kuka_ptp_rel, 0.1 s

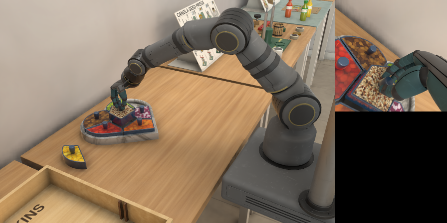R joints -31 36 -28 91 3 21 23, 610 64 893, 1 0 -100, 98 -22 1, 11, tips 13 28 104, 20 51 106, 5 51 105. Torso joints 502. Base. Camera -75 826 1467, 47 -72 -51, -85 -53 -2

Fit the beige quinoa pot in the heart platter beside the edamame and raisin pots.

PTP_REL {A1 0.17, A2 -0.17, A3 0.07, A4 0.26, A5 -0.03, A6 -0.15, A7 -0.15}
GRIP(0.0)
